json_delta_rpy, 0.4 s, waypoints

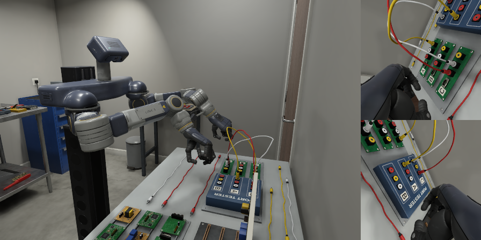R 544 -168 131, 5 -35 -93, 96 28 -5, 10, tips 18 29 106, 17 65 108, 7 44 74, -10 40 66, -21 39 60. L 573 154 122, 6 35 -93, -96 28 4, 10, tips 18 -30 106, 17 -65 107, 6 -43 74, -10 -40 66, -22 -39 60. Base. Camera 742 -922 508, -33 91 -26, 94 34 0

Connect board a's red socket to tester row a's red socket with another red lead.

{"right": {"position": {"x": -94.9, "y": -82.7, "z": -57.5}, "rotation": {"roll": -19.7, "pitch": -7.3, "yaw": -12.8}, "thumb": {"thumb_x": 0.0, "thumb_y": -0.1, "thumb_z": 0.0}, "index": {"index_x": 0.4, "index_y": 0.7, "index_z": 0.0}, "middle": {"middle_x": 0.0, "middle_y": 0.0, "middle_z": 0.1}, "ring": {"ring_x": 0.0, "ring_y": 0.0, "ring_z": 0.2}, "little": {"little_x": 0.2, "little_y": 0.0, "little_z": 0.0}}, "left": {"position": {"x": -120.8, "y": 71.8, "z": -50.4}, "rotation": {"roll": 19.7, "pitch": -7.4, "yaw": 12.7}, "thumb": {"thumb_x": 0.1, "thumb_y": 0.2, "thumb_z": 0.0}, "index": {"index_x": -0.3, "index_y": 0.1, "index_z": -0.1}, "middle": {"middle_x": -0.8, "middle_y": 0.0, "middle_z": -0.4}, "ring": {"ring_x": 0.0, "ring_y": -0.1, "ring_z": -0.5}, "little": {"little_x": 0.2, "little_y": 0.0, "little_z": 0.0}}}
